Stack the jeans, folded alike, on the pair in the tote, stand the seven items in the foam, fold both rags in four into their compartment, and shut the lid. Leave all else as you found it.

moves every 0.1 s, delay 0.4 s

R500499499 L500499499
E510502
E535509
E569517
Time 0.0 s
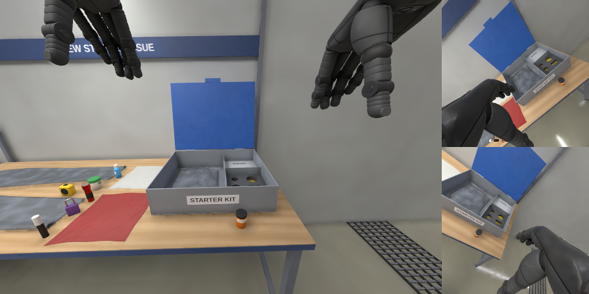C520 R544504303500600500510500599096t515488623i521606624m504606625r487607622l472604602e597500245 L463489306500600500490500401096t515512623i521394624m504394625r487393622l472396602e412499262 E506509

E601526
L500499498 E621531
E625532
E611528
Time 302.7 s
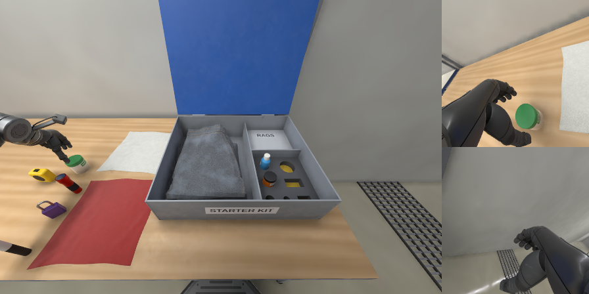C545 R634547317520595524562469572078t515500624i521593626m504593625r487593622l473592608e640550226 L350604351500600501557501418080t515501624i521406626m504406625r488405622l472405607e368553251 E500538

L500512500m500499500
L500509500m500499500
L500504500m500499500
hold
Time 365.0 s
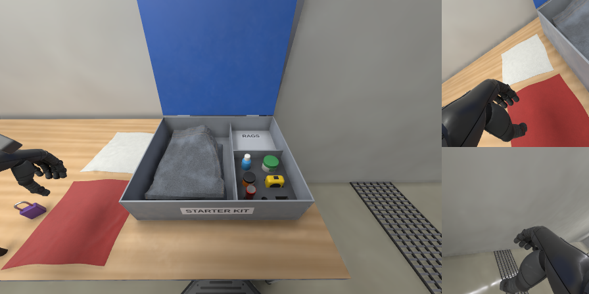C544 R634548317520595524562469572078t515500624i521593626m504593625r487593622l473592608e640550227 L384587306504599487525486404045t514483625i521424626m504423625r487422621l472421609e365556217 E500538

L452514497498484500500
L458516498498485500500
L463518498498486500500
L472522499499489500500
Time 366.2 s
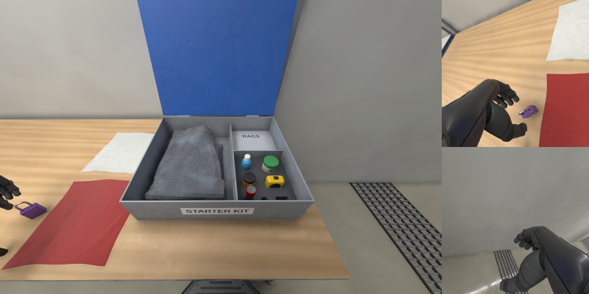C544 R634548317520595524562469572078t515500624i521593626m504593625r487593622l473592608e640550227 L343605303515598485568479430045t514483625i521424626m504423625r487422621l472421609e365556215 E500538

hold
L502500501
L502500502
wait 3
L500503500t501496500i500503500m500503500r500503500l500503500
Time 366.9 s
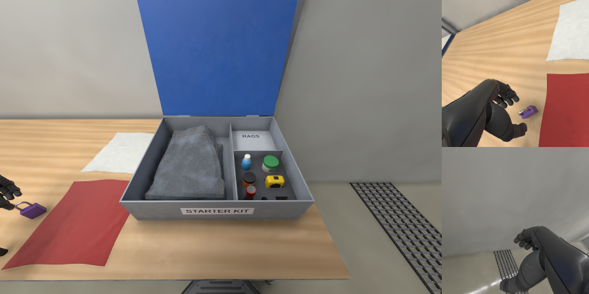C544 R634548317520595524562469572078t515500624i521593626m504593625r487593622l473592608e640550227 L343606303515598485568479430045t514483625i521424626m504423625r487422621l472421609e365556215 E500538

L500508500t501495499i500503499m500501499r500504500l500504500
L500513500t501490498i499506499m500503499l500503500
L500516501500500501500t500498500i500502500m500501500
L500517501t500502500i500499500m500502500
L500517501m500501501
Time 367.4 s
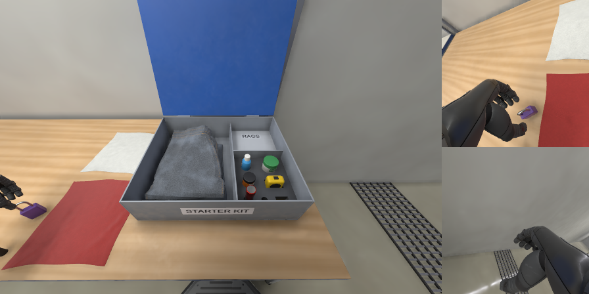C544 R634548317520595524562469572078t515500624i521593626m504593625r487593622l473592608e640550227 L343606303515598485568479430044t515483625i521424626m504423625r487423621l472421609e365556215 E500538

L500518501t500502500i500499500
L500517501
L500514501
L500509500
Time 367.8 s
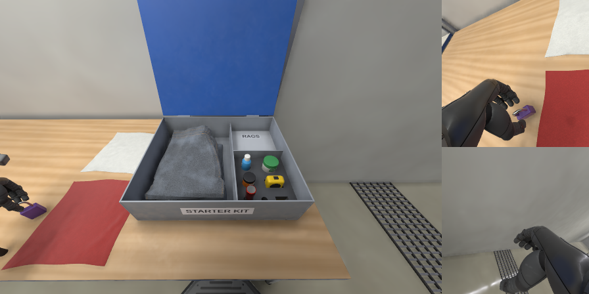C544 R634548317520595524562469572078t515500624i521593626m504593625r487593622l473592608e640550227 L343613303514598485568480429037t515478624i521427625m504426625r487426621l472424609e365555215 E500538

L501505500
hold
hold
hold
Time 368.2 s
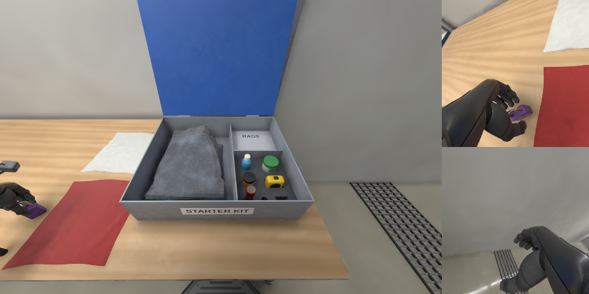C544 R634548317520595524562469572078t515500624i521593626m504593625r487593622l473592608e640550227 L343620303514598485568480430038t515479624i521427625m504427626r487426621l472424609e365555216 E500538

Lt500496500i500505500m500506500r500505500l500505500
hold
Lt500496500i500505500m500506500r500505500l500505500
Lt500497500i500505500m500506500r500505500l500505500
Lt500497500i500505500m500506500r500505500l500505500
Lt500497500i500505500m500506499r500505500l500505500
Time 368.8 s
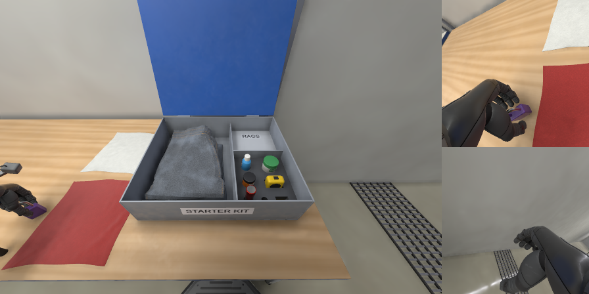C544 R634548317520595524562469572078t515500624i521593626m504593625r487593622l473592608e640550227 L343621303514598485568480430036t515479624i521428625m504428626r487427621l472425609e365555216 E500538

Lt500497500i500505500m500506499r500505500l500505500
Lt500496500i500505500m500506500r500505500l500505500
Lt499501500i500505500m501500500r500505500l500505500
Lt500497499i500502499m500500499r500506500l500507500
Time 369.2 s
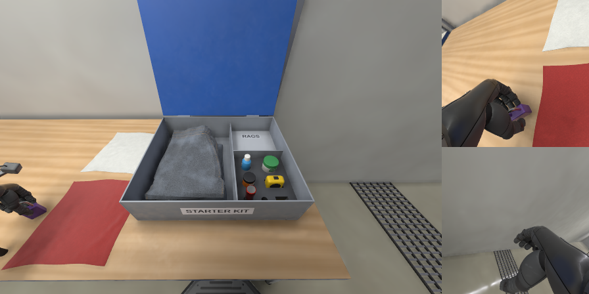C544 R634548317520595524562469572078t515500624i521593626m504593625r487593622l473592608e640550227 L343621303514598485568480430024t515474624i521435625m504436626r487434621l472432609e365555216 E500538

Lt500488497i500504498m500502498l500505500
Lt502480494i499507497m500505498
Lt502480494i499510497m500506498
Lr500501500
